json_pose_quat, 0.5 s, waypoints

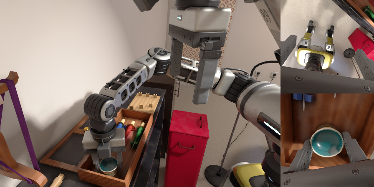R 511 -114 37, -1 -1 -100, -100 4 1, 56. L 341 -22 346, 0 0 -100, 0 -100 0, 110. Base. Camera 464 246 469, -12 -88 -47, -99 14 0
{"right": {"position": [0.511, -0.114, 0.037], "rotation": [0.006, 0.692, -0.722, -0.003], "gripper": 0.056}, "left": {"position": [0.341, -0.022, 0.346], "rotation": [0.002, 1.000, 0.000, 0.001], "gripper": 0.110}, "base": [0.000, 0.000, 0.000]}

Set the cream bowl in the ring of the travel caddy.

{"right": {"position": [0.511, -0.114, 0.034], "rotation": [0.006, 0.695, -0.719, -0.002], "gripper": 0.067}}
